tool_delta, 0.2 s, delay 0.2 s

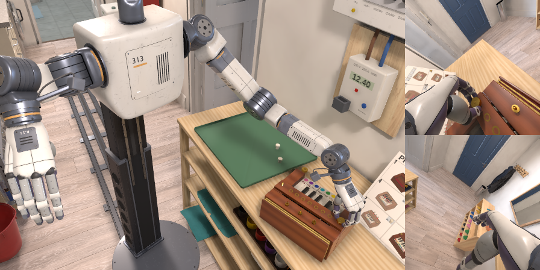R -280 479 439, 0 100 0, 37 0 -93, 96, tips 15 -12 123, 21 106 124, 4 106 125, -13 107 122, -28 104 102. L 474 917 721, 0 100 0, -50 0 87, 17, tips 19 -30 124, 23 -64 126, 6 -60 125, -10 -43 56, -22 -42 51. Base. Camera 1056, 0 61 79, 100 0 0

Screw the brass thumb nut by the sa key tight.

R499500500t500500500 L501500499500500501507t500504500i500495500m500495500r500500500l500500500 B500500500
